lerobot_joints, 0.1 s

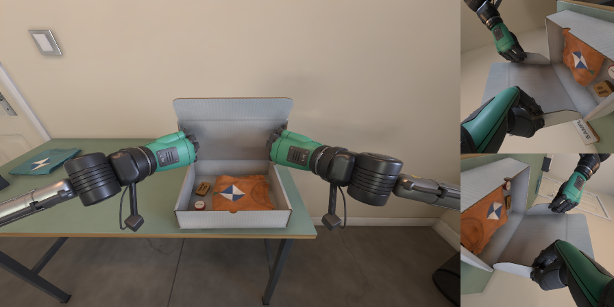R joints 103 71 -94 133 17 -35 2, 566 -138 203, 93 -15 -34, 19 98 9, 0, tips 15 39 124, 21 53 125, 4 54 125, -13 53 121, -28 53 109. L joints 68 66 -57 133 25 -38 -16, 563 123 201, 93 12 -35, -16 98 -10, 0, tips 15 -38 125, 22 -51 125, 4 -51 126, -13 -51 122, -29 -51 110. Torso joints 179. Base. Head 0 22. Camera 186 0 442, 83 0 -56, 0 -100 0
{"right_j1.pos": 102.6, "right_j2.pos": 71.2, "right_j3.pos": -93.9, "right_j4.pos": 133.3, "right_j5.pos": 16.7, "right_j6.pos": -34.7, "right_j7.pos": 2.3, "right_grip.pos": 0, "right_thumb_x.pos": 15.1, "right_thumb_y.pos": 39.4, "right_thumb_z.pos": 124.3, "right_index_x.pos": 20.7, "right_index_y.pos": 53.1, "right_index_z.pos": 124.6, "right_middle_x.pos": 3.5, "right_middle_y.pos": 53.6, "right_middle_z.pos": 125.1, "right_ring_x.pos": -13.1, "right_ring_y.pos": 53.2, "right_ring_z.pos": 121.4, "right_little_x.pos": -28.1, "right_little_y.pos": 53.0, "right_little_z.pos": 109.2, "left_j1.pos": 67.6, "left_j2.pos": 66.3, "left_j3.pos": -57.5, "left_j4.pos": 133.2, "left_j5.pos": 25.1, "left_j6.pos": -38.4, "left_j7.pos": -15.9, "left_grip.pos": 0, "left_thumb_x.pos": 14.8, "left_thumb_y.pos": -37.7, "left_thumb_z.pos": 124.5, "left_index_x.pos": 21.5, "left_index_y.pos": -51.3, "left_index_z.pos": 125.2, "left_middle_x.pos": 4.2, "left_middle_y.pos": -51.4, "left_middle_z.pos": 125.9, "left_ring_x.pos": -13.4, "left_ring_y.pos": -51.0, "left_ring_z.pos": 121.9, "left_little_x.pos": -28.8, "left_little_y.pos": -50.7, "left_little_z.pos": 109.8, "t1.pos": 179.4, "forward.pos": 0.0, "left.pos": 0.0, "turn_left.pos": 0.0, "pan.pos": 0.1, "tilt.pos": 21.9}

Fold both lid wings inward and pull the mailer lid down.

{"right_j1.pos": 94.0, "right_j2.pos": 73.1, "right_j3.pos": -92.2, "right_j4.pos": 135.3, "right_j5.pos": -2.9, "right_j6.pos": -33.7, "right_j7.pos": 11.4, "right_grip.pos": 0, "right_thumb_x.pos": 16.9, "right_thumb_y.pos": 53.0, "right_thumb_z.pos": 120.1, "right_index_x.pos": 20.5, "right_index_y.pos": 50.1, "right_index_z.pos": 123.7, "right_middle_x.pos": 3.8, "right_middle_y.pos": 50.6, "right_middle_z.pos": 123.8, "right_ring_x.pos": -11.7, "right_ring_y.pos": 47.9, "right_ring_z.pos": 119.3, "right_little_x.pos": -27.5, "right_little_y.pos": 51.8, "right_little_z.pos": 108.9, "left_j1.pos": 58.6, "left_j2.pos": 68.0, "left_j3.pos": -55.3, "left_j4.pos": 134.9, "left_j5.pos": 8.7, "left_j6.pos": -33.5, "left_j7.pos": -9.0, "left_grip.pos": 0, "left_thumb_x.pos": 17.2, "left_thumb_y.pos": -53.1, "left_thumb_z.pos": 119.2, "left_index_x.pos": 21.0, "left_index_y.pos": -47.7, "left_index_z.pos": 123.9, "left_middle_x.pos": 4.2, "left_middle_y.pos": -47.6, "left_middle_z.pos": 123.7, "left_ring_x.pos": -12.2, "left_ring_y.pos": -45.7, "left_ring_z.pos": 119.4, "left_little_x.pos": -27.2, "left_little_y.pos": -47.7, "left_little_z.pos": 108.7, "t1.pos": 179.3, "forward.pos": 0.0, "left.pos": -0.1, "turn_left.pos": 0.0, "pan.pos": -0.1, "tilt.pos": 22.0}
